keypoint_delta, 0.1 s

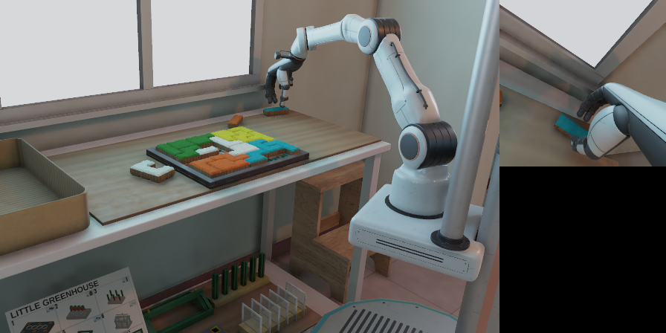R 131 504 1985, 0 100 0, -50 0 86, 46, tips 21 33 177, 34 100 178, 9 100 178, -14 57 94, -31 55 84. Base. Camera 570, 2 37 93, 100 -4 0

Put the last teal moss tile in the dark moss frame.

R499500498t500500500i500500500r500500500l501500500 B500500500
